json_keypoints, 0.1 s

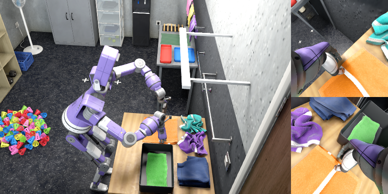R 569 -82 853, 4 44 -90, 21 -88 -43, 29, tips 15 25 125, 21 69 125, 4 69 125, -12 69 122. L 562 197 849, 2 -44 -90, -24 -87 42, 30, tips 15 -25 124, 21 -69 125, 4 -69 125, -12 -69 121. Base. Camera 514 -1388 2391, -5 75 -66, 100 9 2
{"right": {"points": [564.5, -134.9, 960.9, 564.1, -60.0, 864.0, 574.4, -103.4, 842.9], "thumb": [14.8, 24.5, 124.8], "index": [21.0, 69.1, 125.5], "middle": [4.0, 68.5, 125.5], "ring": [-12.3, 69.2, 122.0]}, "left": {"points": [559.1, 249.4, 956.4, 555.9, 175.0, 859.1, 567.8, 218.5, 838.2], "thumb": [14.9, -24.5, 124.2], "index": [20.5, -69.4, 125.4], "middle": [3.8, -69.1, 124.9], "ring": [-12.2, -69.3, 121.2]}, "base": [0.0, 0.0, 0.000]}

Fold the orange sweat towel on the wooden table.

{"right": {"points": [559.0, -132.5, 965.5, 555.2, -59.1, 867.5, 568.4, -102.3, 847.2], "thumb": [14.8, 24.7, 124.8], "index": [20.8, 69.7, 125.7], "middle": [4.0, 68.4, 125.5], "ring": [-12.3, 69.4, 122.0]}, "left": {"points": [555.1, 246.5, 961.9, 548.9, 173.6, 863.7, 563.8, 216.4, 843.5], "thumb": [14.8, -24.7, 124.2], "index": [20.6, -69.3, 125.4], "middle": [3.8, -69.3, 124.9], "ring": [-12.0, -69.0, 121.1]}, "base": [-0.1, 0.0, 0.000]}
